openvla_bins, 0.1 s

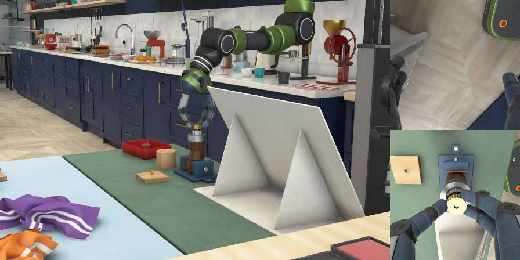R 3 -17 1491, -1 98 18, 83 -9 54, 17, tips 0 -17 145, 12 16 146, -12 17 146. L 493 127 1272, 0 98 18, 62 -14 77, 126, tips 0 75 145, 12 -74 147, -12 -74 147. Base. Camera 1204, 0 -98 -18

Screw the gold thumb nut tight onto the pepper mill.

128 128 128 128 148 132 4 128 128 128 128 128 128 128 128 128 128 128 128 128 128 128 255 128 128 128 128 128 128 128 128 128 128 128 128
